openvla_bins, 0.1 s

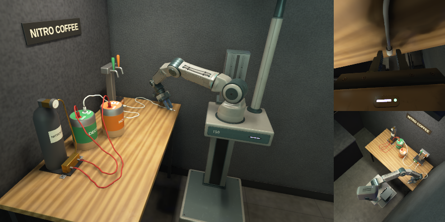R 23 -29 1638, 50 86 3, 57 -35 75, 30. Base. Camera 738, 4 -89 -45

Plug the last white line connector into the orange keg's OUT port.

128 131 129 128 128 128 70 128 128 128
